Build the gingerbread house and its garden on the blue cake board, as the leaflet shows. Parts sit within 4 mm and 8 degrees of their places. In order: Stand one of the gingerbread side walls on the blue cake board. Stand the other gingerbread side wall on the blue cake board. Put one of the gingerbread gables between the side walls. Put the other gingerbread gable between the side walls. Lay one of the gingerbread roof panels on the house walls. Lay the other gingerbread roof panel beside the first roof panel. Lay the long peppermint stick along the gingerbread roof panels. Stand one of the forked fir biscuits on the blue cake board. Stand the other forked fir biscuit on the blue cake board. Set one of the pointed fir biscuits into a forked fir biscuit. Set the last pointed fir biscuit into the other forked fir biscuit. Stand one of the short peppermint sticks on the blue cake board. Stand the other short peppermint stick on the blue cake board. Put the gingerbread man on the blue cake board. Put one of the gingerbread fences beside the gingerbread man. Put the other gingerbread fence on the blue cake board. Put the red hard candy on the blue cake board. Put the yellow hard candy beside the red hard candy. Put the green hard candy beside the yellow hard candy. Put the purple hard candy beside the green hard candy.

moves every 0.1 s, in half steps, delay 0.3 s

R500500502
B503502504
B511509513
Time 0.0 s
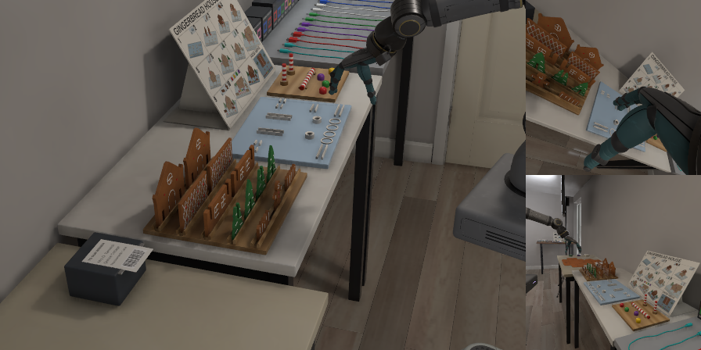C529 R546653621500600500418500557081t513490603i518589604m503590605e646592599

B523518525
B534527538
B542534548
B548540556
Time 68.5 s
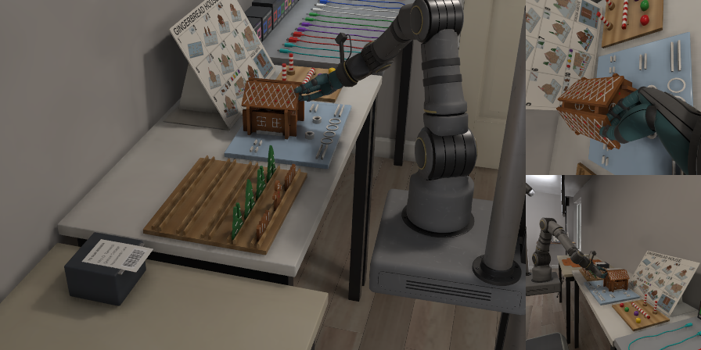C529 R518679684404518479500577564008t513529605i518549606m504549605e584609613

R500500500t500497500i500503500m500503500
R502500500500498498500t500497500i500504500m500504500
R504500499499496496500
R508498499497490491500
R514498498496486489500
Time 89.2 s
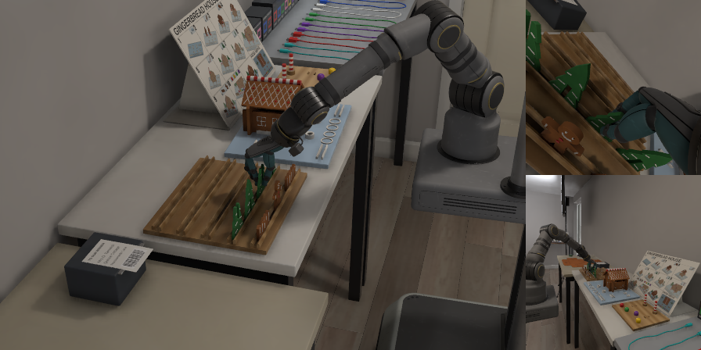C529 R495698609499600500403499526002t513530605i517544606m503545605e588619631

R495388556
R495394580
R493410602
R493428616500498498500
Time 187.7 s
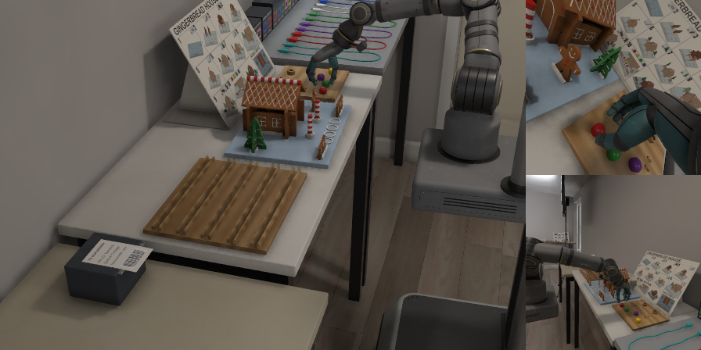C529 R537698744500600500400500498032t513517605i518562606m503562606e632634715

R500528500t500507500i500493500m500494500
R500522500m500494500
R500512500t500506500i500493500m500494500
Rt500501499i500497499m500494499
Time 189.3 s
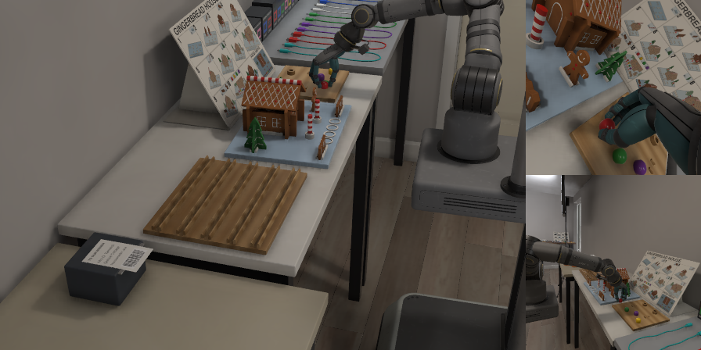C529 R538697740500600501400500497016t513525605i518553606m503554605e634633714

R522440378498488500500
R516440377498488500500e536472451
R506440375498486500500e525478460
R494440377498486498500e511480467
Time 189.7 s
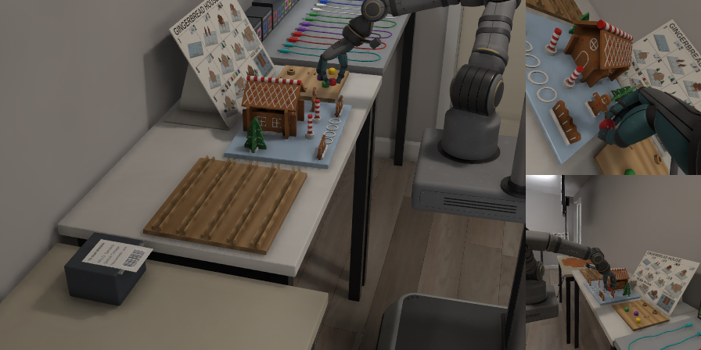C529 R543687720500600500400500491016t513525605i518553606m503554605e641624705

R482442377498486500500e492478474
R471448380498486500500e479478480
R468468389498488500500e470478485
R469496404498490500500e465478488
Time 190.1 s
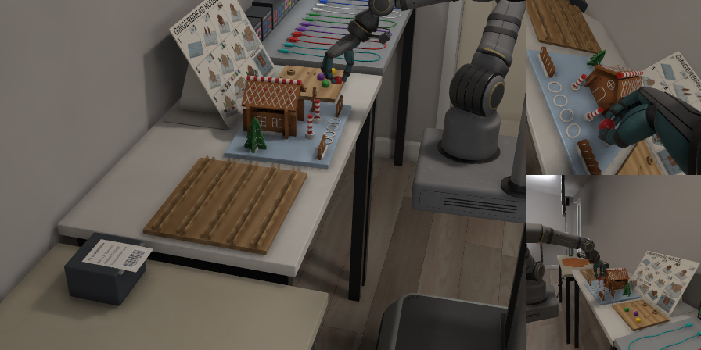C529 R544676698500600500401500483016t513525605i518553606m503554605e646619697

R476524423498492500500
R482544440498492500500
R487560457t500507499
R489570470500496500500
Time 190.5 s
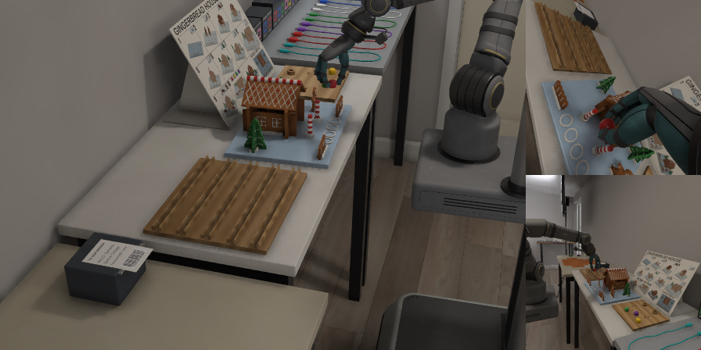C529 R539672679500600500403500476016t513525605i518553606m503554605e641615693

R491574480
R494576487500498502500
R497576491
R499572496
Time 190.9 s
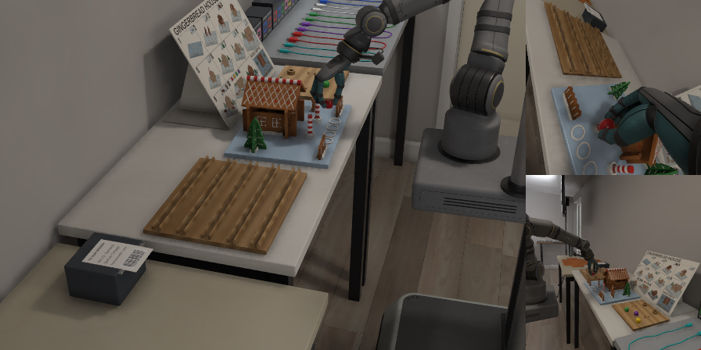C529 R536682672501600500404501473016t512525605i518553606m503554605e635612691

R498558498
R498542500
R500524502
hold
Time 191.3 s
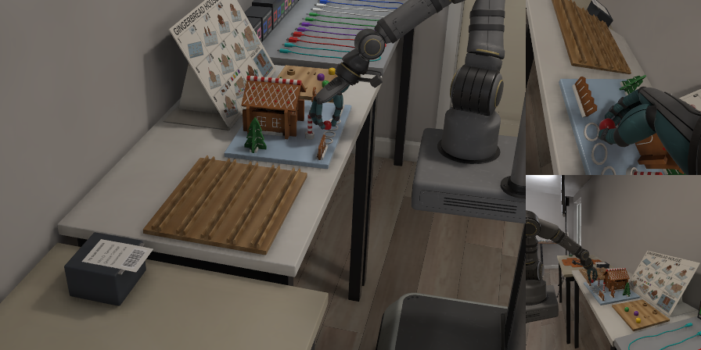C529 R536695670500600499404500473016t512525605i518553606m503554605e628610690

hold
hold
R498504500
R498510498
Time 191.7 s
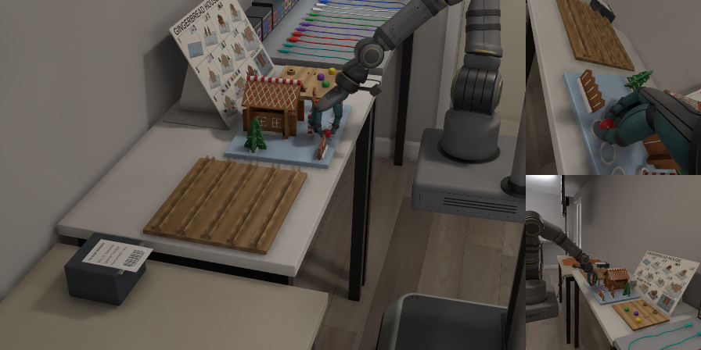C529 R536700670500600500404500472016t512525605i518553606m503554605e625609690

R498516498
R500516498
R500516500
R500512500
R500508502
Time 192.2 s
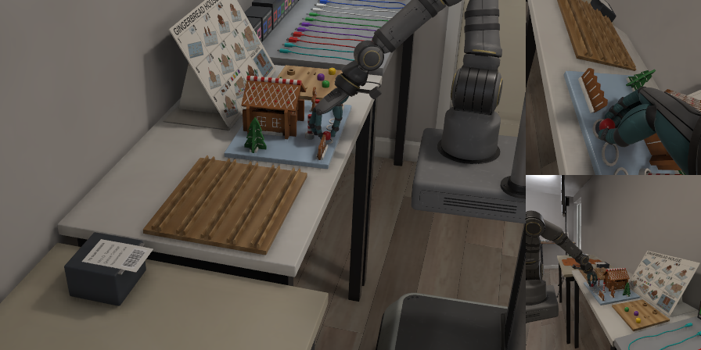C529 R536702670500600499404500473016t512525605i518553606m503554605e623609689

hold
Rt501507498m500499500
hold
hold
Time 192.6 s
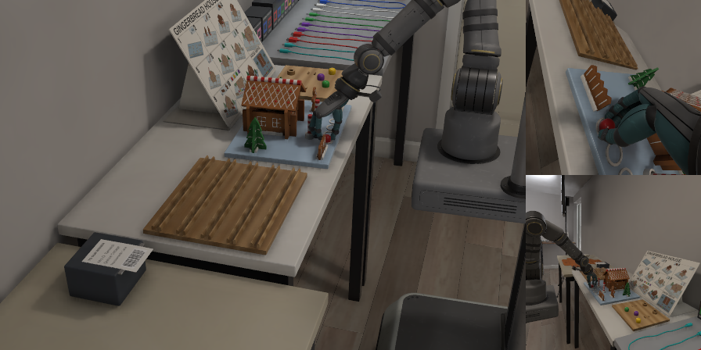C529 R536703670500600500404500472016t512525605i518553606m503553605e622609689

Rt500504499i500497499
Rt500500501i500499500m500499500
Rt500499500i500501500m500501500
Rt500499500i500502500m500502500
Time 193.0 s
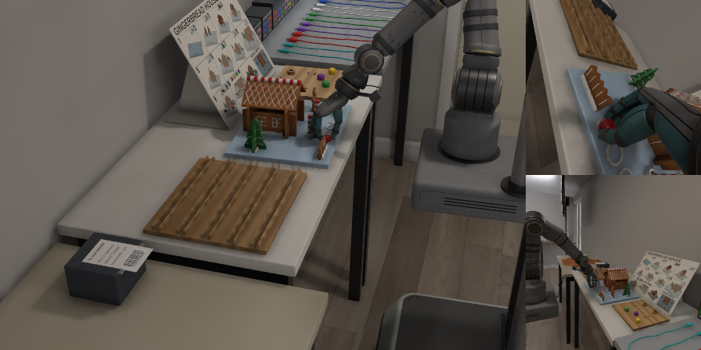C529 R536703670500600500404500472016t512525605i518553606m503553605e622609689

Rt500498500i500503500m500503500
Rt500497500i500504500m500504500
Rt500495500i500506500m500507501
Rt501496499i500503500m500508501
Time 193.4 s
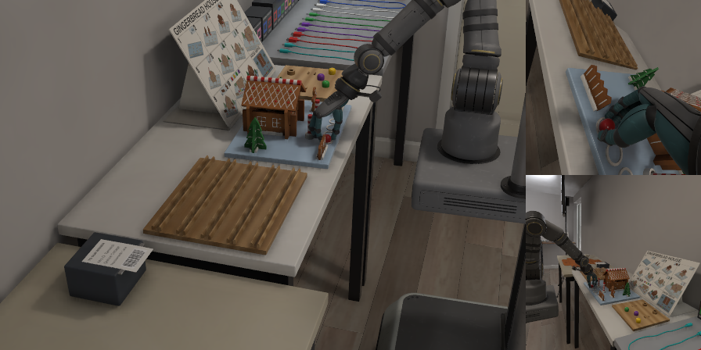C529 R536703670500600500404500472019t512523605i518555606m503554605e622609689

Rt501498499m500503500
Rt501501499m500499500
R498494500t500498500i500502499m501500500
R498484500m500501500
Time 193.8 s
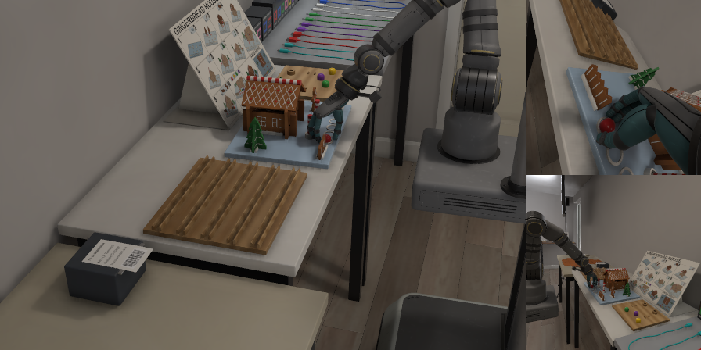C529 R536704670500600500404500472029t512519605i518559606m503561605e622609689

R500464502
R500440502t500499500
R499414504
R499390506e561514510
R502376512500502500500e561520514
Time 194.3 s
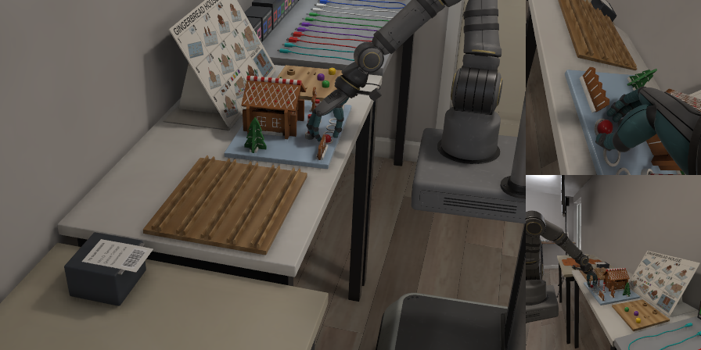C529 R536701670500600500404500473031t513517605i518561605m503561605e623609689

R506370523500504500500
R513384545500506500500
R520410574500510498500
R526452600500514498500
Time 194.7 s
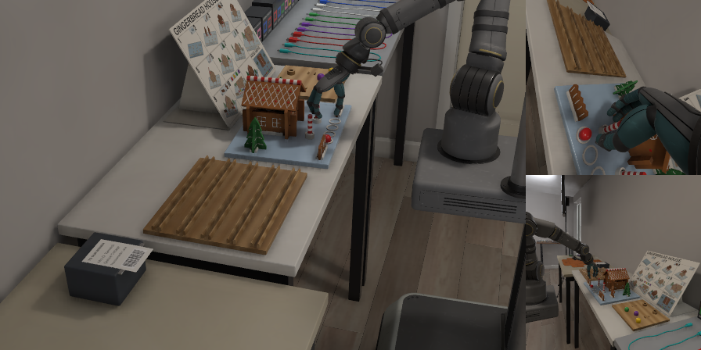C529 R536684670500600500404500473032t513517604i518561605m503562605e633611690

R529492616500516498500
R528522624500518500500e530524517
R525536628500518500500e523524520
R523538630500518500500e514522523
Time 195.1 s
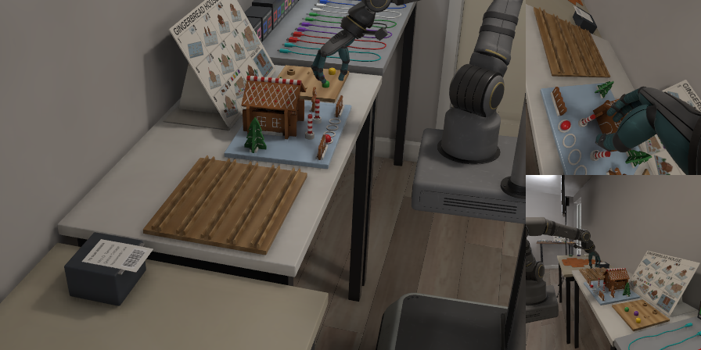C529 R539667681500600500402500478032t512517604i518561605m503562605e642615692

R521538629500518500500e505518521
R517536629502518500500e498516524
R513538630502520498500e489518529
R511536630502520498500
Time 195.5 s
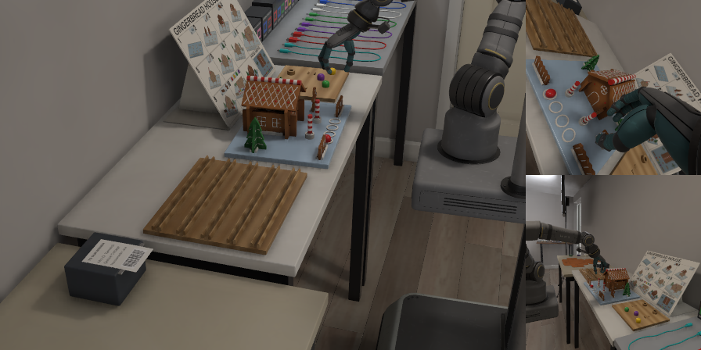C529 R544671703500600499401500489032t512517604i518561605m503562605e646619696

R507538631500518498500
R503536630502518500500
R501536630502518500500
R497536629502518500500
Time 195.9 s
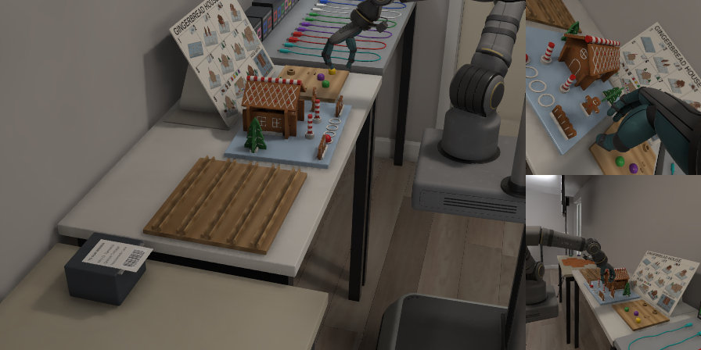C529 R547678726500600499400500500032t512517604i518561605m503562605e645622701

R495534631502518500500
R491536628502518500500
R490534622502516500500
R488536608502514500500
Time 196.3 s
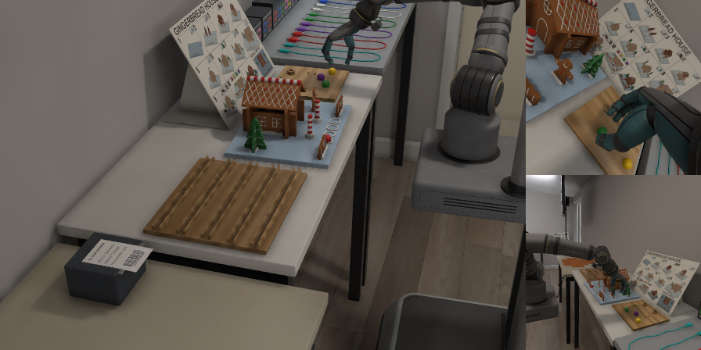C529 R548684749500600499401500511032t512517604i518561605m503562605e640628709

R489538591502512500500
R491538565502510500500
R494534536
R496524513
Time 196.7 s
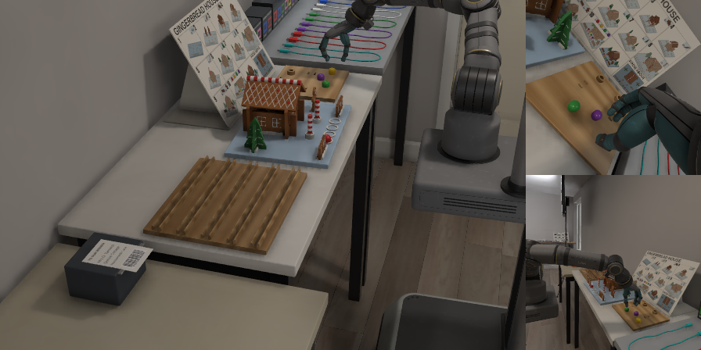C529 R547691771500600499402501520032t512517604i518561605m503562605e632638717

hold
hold
hold
hold
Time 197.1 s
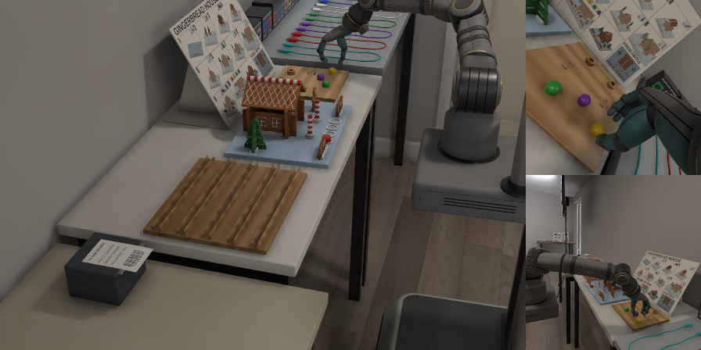C529 R546697779500600500403500524032t512517604i518561605m503562605e627644721

hold
R498506500
R498514500t500502500i499498500m500498500
R498524500t500504500i499499500m500499500
R498530500t500506499i500498500m500499500
R498528500500502500500t500504500i500497500m500496500
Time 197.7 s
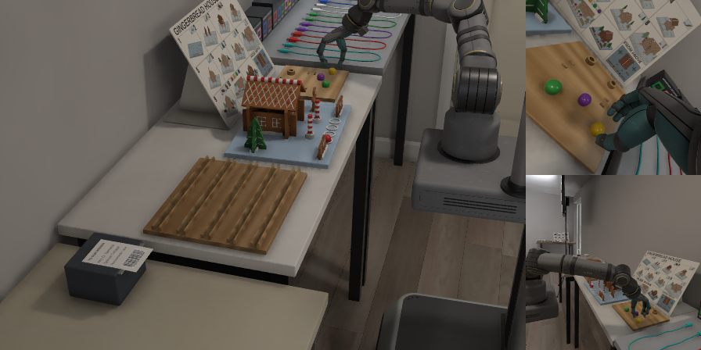C529 R546698779500600500403500524032t512517604i518561605m503562605e627644721

R498522500t500504500i500497500m500495500
R498512500i500496500
Rt500504500i500497500m500495500
Ri500496500m500495500
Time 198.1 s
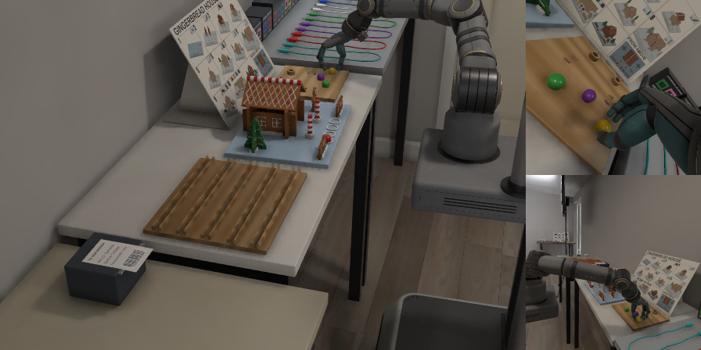C529 R546703779500600500403500525025t513522604i518559605m503560605e627646721

Rt500499500i500498500m500495500
Rt500501500i500501500m501500500
R500498500t501506498i500499499m500500499
R500490500t500506499i500499500
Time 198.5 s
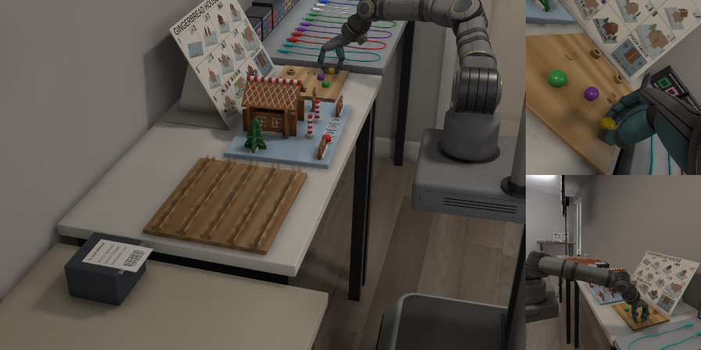C529 R545704779500600500403500525018t513524605i518556605m503554605e627646722

R499478496i500498500
R495460483500502500500t500503500m500498500
R488446464500508500500i500497499
R479440434500516500500t500503499
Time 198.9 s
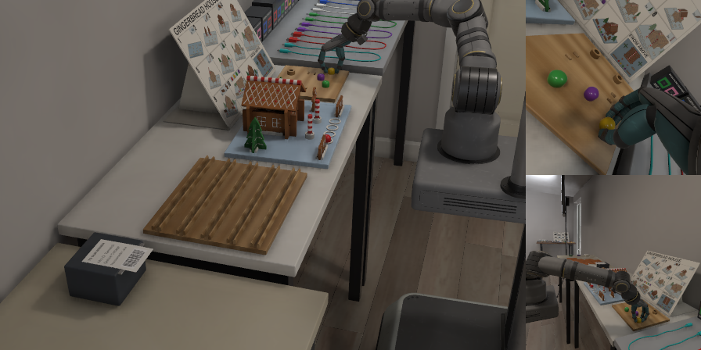C529 R545704779500600500403500525017t513525604i518556605m503554605e627646722

R473444406500522500500
R466456385500526500500t500504499
R466464377500528500500t500506499i500497500m500498499
R464472374498530500500
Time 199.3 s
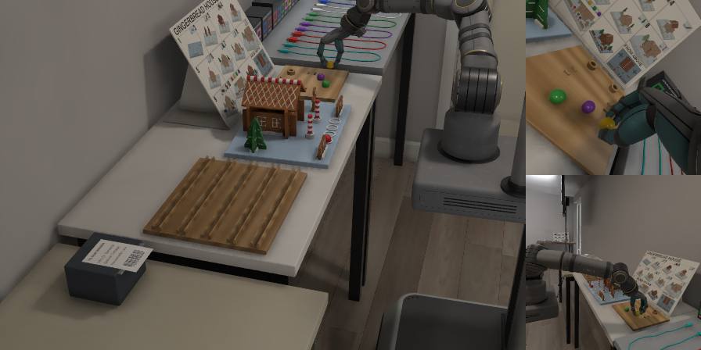C529 R544696774500600500404500529017t513525605i518555605m503554605e628639718

R466474373498530500500
R471476371498530500500t501505499
R475476370498530500500
R483474369500530500500
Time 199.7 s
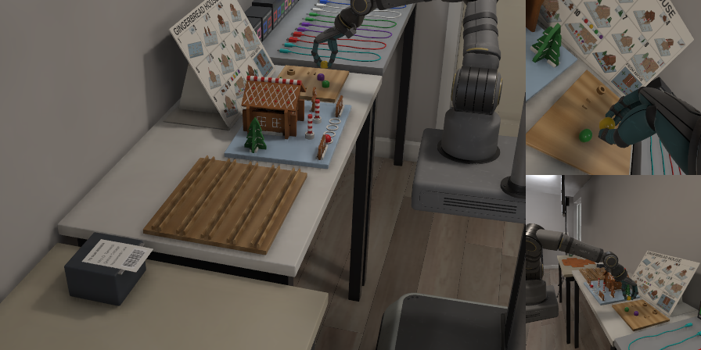C529 R538689754500600501411500545016t513525605i518555605m503554605e627621705

R493478373498530500500e456450337
R500486389498526498500e447468319
R505490408498520498500e453490330
R503486421500516500500e473506358
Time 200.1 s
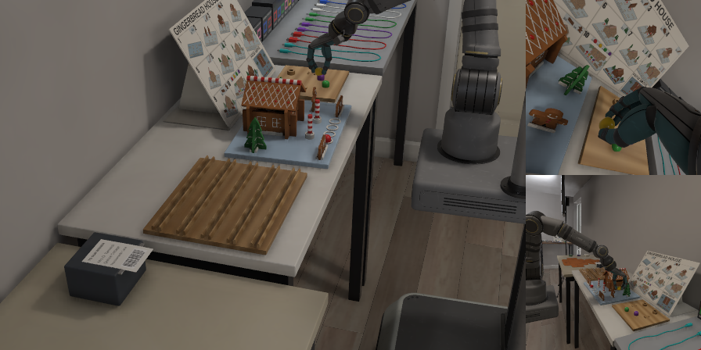C529 R533684731500600500420500560016t513525605i518555606m503553605e620607684

R506484416500518502500e496516376
R510490400500522502500e508526376
R512498392500524500500
R511506398500522500500
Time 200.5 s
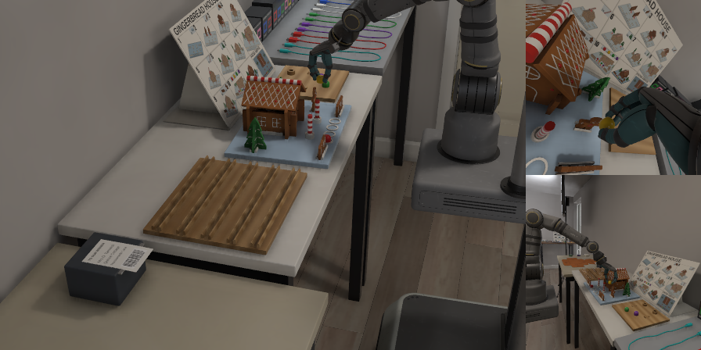C529 R534682713501600500429500571016t513525605i518555606m503553605e612604654

R508516416498518500500
R508526428498516500500
R506538438498514500500
R507550446498512498500
